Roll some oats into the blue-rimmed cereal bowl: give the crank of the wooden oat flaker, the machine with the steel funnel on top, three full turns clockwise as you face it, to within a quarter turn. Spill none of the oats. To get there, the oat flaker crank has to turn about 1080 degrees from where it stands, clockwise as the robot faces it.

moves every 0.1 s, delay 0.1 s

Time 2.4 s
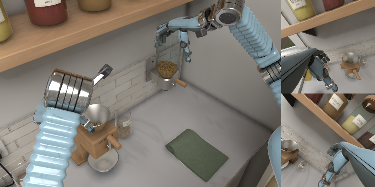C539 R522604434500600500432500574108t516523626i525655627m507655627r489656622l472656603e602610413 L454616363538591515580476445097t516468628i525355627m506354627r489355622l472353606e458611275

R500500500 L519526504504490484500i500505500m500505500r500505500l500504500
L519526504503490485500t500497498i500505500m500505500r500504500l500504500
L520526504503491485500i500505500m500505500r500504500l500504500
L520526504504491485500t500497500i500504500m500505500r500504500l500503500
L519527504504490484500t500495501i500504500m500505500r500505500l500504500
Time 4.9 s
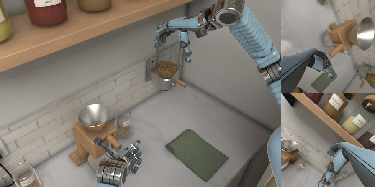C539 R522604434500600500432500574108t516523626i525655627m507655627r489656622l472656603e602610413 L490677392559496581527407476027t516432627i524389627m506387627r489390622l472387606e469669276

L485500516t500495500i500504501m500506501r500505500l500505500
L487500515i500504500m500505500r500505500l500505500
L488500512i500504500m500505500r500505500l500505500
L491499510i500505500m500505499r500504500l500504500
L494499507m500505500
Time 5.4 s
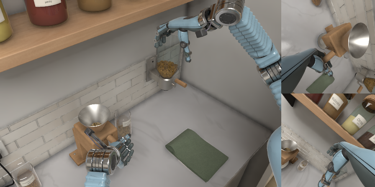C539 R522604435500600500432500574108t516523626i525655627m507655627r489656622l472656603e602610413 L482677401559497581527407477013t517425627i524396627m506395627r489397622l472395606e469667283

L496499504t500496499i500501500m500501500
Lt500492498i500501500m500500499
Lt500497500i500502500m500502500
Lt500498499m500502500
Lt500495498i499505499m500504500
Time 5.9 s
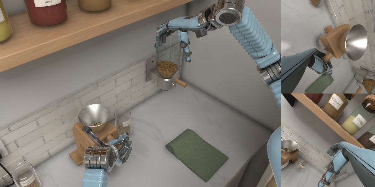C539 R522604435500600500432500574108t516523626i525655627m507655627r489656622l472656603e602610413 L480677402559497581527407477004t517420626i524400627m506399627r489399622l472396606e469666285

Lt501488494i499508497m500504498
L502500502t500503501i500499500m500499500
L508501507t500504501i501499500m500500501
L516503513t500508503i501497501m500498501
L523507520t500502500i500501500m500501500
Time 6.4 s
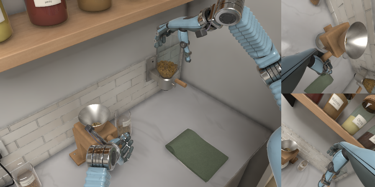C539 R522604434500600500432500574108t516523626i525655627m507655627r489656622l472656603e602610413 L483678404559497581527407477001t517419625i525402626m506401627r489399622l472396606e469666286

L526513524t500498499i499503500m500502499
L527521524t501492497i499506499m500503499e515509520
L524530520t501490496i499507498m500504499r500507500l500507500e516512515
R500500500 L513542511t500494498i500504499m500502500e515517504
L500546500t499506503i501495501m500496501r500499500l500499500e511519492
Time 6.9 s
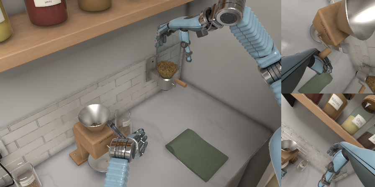C539 R523604435500600500432500574108t516523626i525655627m507655627r489656622l472656603e602610413 L496688417559498580528407477000t517416623i524406626m506404626r489403622l472400606e476670298

L487541487t499507503m500496501
R499499498 L477537478t499507503
L473533475t500503501
L471528474
L470521473t501498498
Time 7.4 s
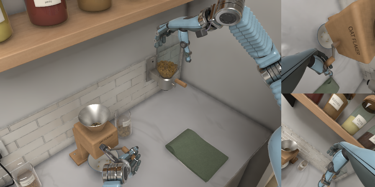C539 R522604434500600500432500573108t516523626i525655627m507655627r489656622l472656603e602610413 L487709408559497581527407477007t516425627i525401627m506401627r489400622l472397606e479678289

R500500500 L468513471t500497498
L467503469t500496498
L468491470t500498500i500502500r500506500l500506500e488488474
L471477474501500500500t500498500i499506499m500501500e486483476
L477466480t500496499
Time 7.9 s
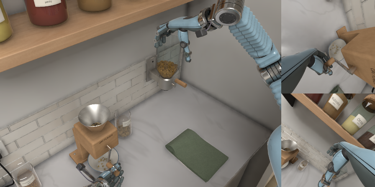C539 R522604435500600500432500574108t516523626i525655627m507655627r489656622l472656603e602610413 L470711392559497581527406477006t516422626i525398628m506401627r489402622l472400606e475676275

L486458488t500494498i499507498m500502500
L498454499
L511458511t500498499i499504499
R501500500 L521463519t500505502i500497501m500498500r500494500l500494500
R501500500 L527467523
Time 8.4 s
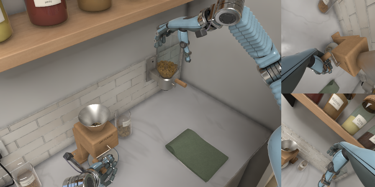C539 R522604434500600500432500574108t516523626i525655627m507655627r489656622l472656603e602610413 L468690391558497581527407477000t516417624i524403626m506403627r489405622l472403606e468667271

L530471526t500503501i501497501
L532477529t500501500
L534486530
L535498531
L535509530
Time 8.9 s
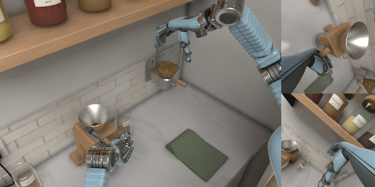C539 R522604434500600500432500574108t516523626i525655627m507655627r489656622l472656603e602610413 L483678405559496581527407476004t516421626i525400628m506401627r489400622l472397606e468664285

R500500500 L531520527i500501500e513509525
L525530521
L515541512
L502547501t500499500
L488544489
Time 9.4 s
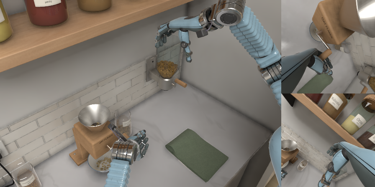C539 R523604435500600500432500574108t516523626i525655627m507655627r489656622l472656603e602610413 L497692417559497580527407476005t516422626i525400628m506401627r489399622l472397606e475669297

L478539479
R500499499 L474535475
L473530474t500498500e496504474
L473522474t500497499
L475515477t500496499
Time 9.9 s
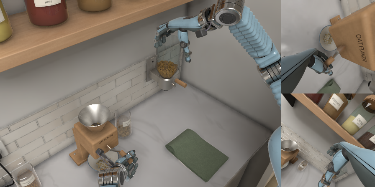C539 R522604434500600500432500573108t516523626i525655627m507655627r489656622l472656603e602610413 L484711406559496581527407476005t516422627i525400628m506401627r489399622l472397606e476676286

L480509482
L486504487
R500500500 L493501493
Lt500498499
hold
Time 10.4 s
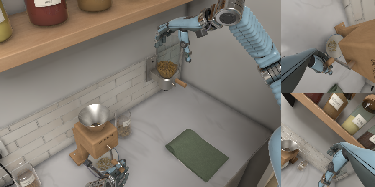C539 R522604434500600500432500574108t516523626i525655627m507655627r489656622l472656603e602610413 L477713399559496581527407476003t516421626i525400628m506401627r489399622l472397606e475675278

hold
Lt500499499
L499502498
L494501494
L488498488t500497499
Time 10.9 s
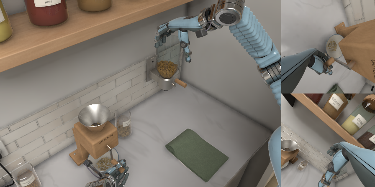C539 R522604435500600500432500574108t516523626i525655627m507655627r489656622l472656603e602610413 L476714398559496581527407476004t516421626i525400628m506401627r489399622l472397606e474675278

L481490481t500496499
L476481478
L478469481i499503499
L484460486t500502501
L497455498t500503501e487479496
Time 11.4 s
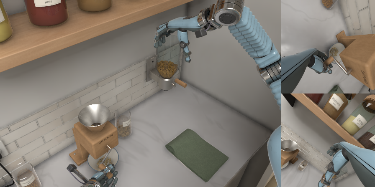C539 R522604434500600500432500573108t516523626i525655627m507655627r489656622l472656603e602610413 L466704388558497581527406477001t517418625i525398628m506401627r489399622l472397606e471671270

L510456509t500503501i499504499e489481506
L520461518t500502501e492486515
R501500500 L526465523i500504499
L531470528
L534476530
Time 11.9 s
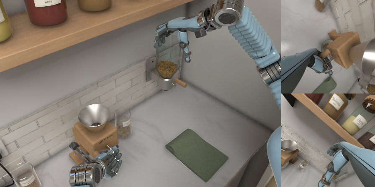C539 R522604434500600500432500574108t516523626i525655627m507655627r489656622l472656603e602610413 L473683395558496581527407477004t516422627i524402627m506401627r489399622l472397606e465662274

L535486531i500501500
L536497531i500500501
R501500500 L534510530i500498501
L531522527
L524533521i500498500
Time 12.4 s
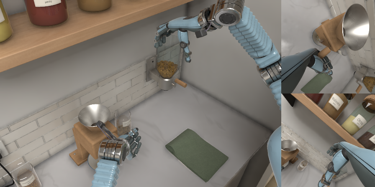C539 R522604434500600500432500574108t516523626i525655627m507655627r489656622l472656603e602610413 L491681412559496581527407476004t516422627i525402627m506401627r489399622l472397606e469662291

L514544512e515518508
L499548498t500499499e509518493
L485545486
R498499498 L477540477
L474535474
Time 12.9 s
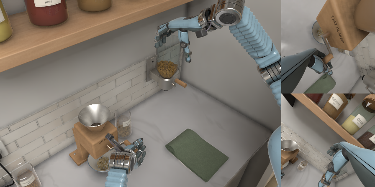C539 R522604434500600500432500573108t516523626i525655627m507655627r489656622l472656603e602610413 L492702414559496581527407476004t517422626i525400627m506401627r489399622l472397606e475671294

L471529472t499499500
L469522471
L467511470
L467501469e490491473
L468487471t500498499e488485474
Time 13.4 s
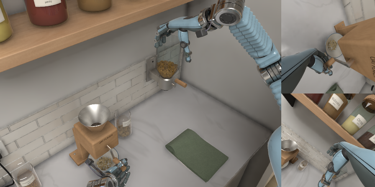C539 R522604435500600500432500574108t516523626i525655627m507655627r489656622l472656603e602610413 L476713398559497581527407476006t516422626i525398628m506401627r489399622l472397606e473673279

L471474474
L479463482i500504499
L489456491t500501500i500505499
L504455504
R501500500 L516459515t500501501
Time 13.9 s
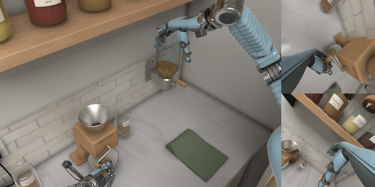C539 R522604434500600500432500573108t516523626i525655627m507655627r489656622l472656603e602610413 L465697388558497581527406477004t516421626i525399627m506401627r489399622l472397606e467664268

R501500500 L523463522i500503500
L529467526
L531473527
L530480526
L525489522
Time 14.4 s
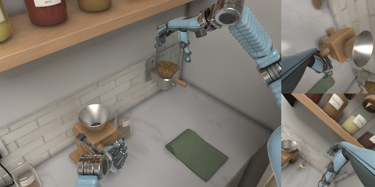C539 R522604434500600500432500574108t516523626i525655627m507655627r489656622l472656603e602610413 L478680400559496581527407476003t516422627i525403627m506401627r489399622l472397606e464658278

L519496516i499500500e502498518
L511499509i499499500
Li500498500
L502500501
hold
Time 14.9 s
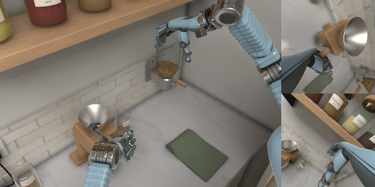C539 R522604434500600500432500574108t516523626i525655627m507655627r489656622l472656603e602610413 L484678406559496581527407476004t516422627i525401627m506401627r489399622l472397606e465657286

L501500500t500503500i500495500m500496500r500496500l500496500
L500499495t500507500i500493500m500493500r500494500l500493500
L500499488t500504500i500496500m500496500r500497500l500496500
L504499481t500508502i500488500m500488500r500488500l500488500
L509499476t500507502i500497500m500497500r500496500l501497500
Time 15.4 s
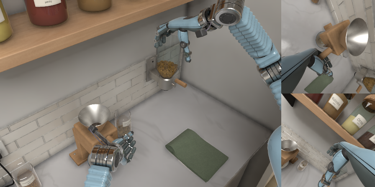C539 R522604435500600500432500574108t516523626i525655627m507655627r489656622l472656603e602610413 L485678402559496581527407476014t516426627i525395627m506395627r489395622l472392606e464657284

L515498472t501513500i500486500m500486500r500486500l501488499
R501500500 L520499470t500505499i500499500m500499500r500499500l501500500
L523500471t501505500i500488500m500488500r500489500l500490500
L523500473t500500499i500499500m500499500r500499500l500498500
L521500477t500512499i500488500m500487500r500487500l500486500e500499483
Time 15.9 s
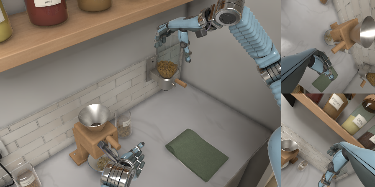C539 R522604434500600500432500573108t516523626i525655627m507655627r489656622l472656603e602610413 L495677387558496581527407476040t516438629i525382628m506382627r489381623l473380606e464659271

L517500482t500505499i500501500m500501500r499500500l500499500
L512500488t500513500i500489500m500490500r500489500l500490500
L507500492t500519499i500481500m500481500r500481500l500481500
L503500496t500524500i500469500m500470501r500472500l500473498
Lt500525498m500475499l500481497
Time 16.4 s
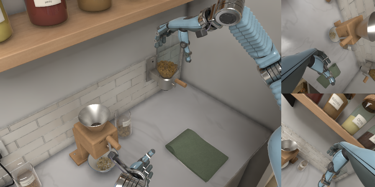C539 R522604435500600500432500574108t516523626i525655627m507655627r489656622l472656603e602610413 L502677379559496581527407476076t516457628i525364628m507364628r489363623l472359607e464659264

Lt500515499i500487499r500489499
Lt500511498m500495499r500494499l501501501
Ll500499500
hold
Lt500500499r500499500
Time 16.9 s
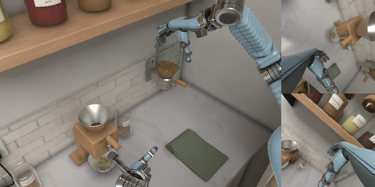C539 R522604435500600500432500574108t516523626i525655627m507655627r489656622l472656603e602610413 L502677379559496581527407476108t516478626i525345628m507345627r489345622l473346604e464659264

Lt500499500l500499499
hold
hold
hold
hold
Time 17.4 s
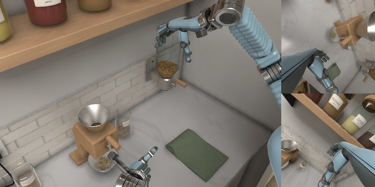C539 R522604435500600500432500574108t516523626i525655627m507655627r489656622l472656603e602610413 L502677379559496581527407476108t516477626i525345628m507345627r489344622l472345603e464659264

hold
hold
hold
hold
hold
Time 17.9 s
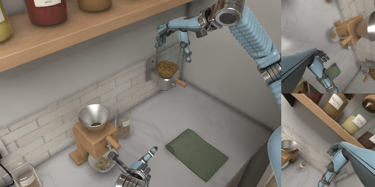C539 R522604435500600500432500574108t516523626i525655627m507655627r489656622l472656603e602610413 L502677379559496581527407476108t516477626i525345628m507345627r489344622l472345603e464659264

done
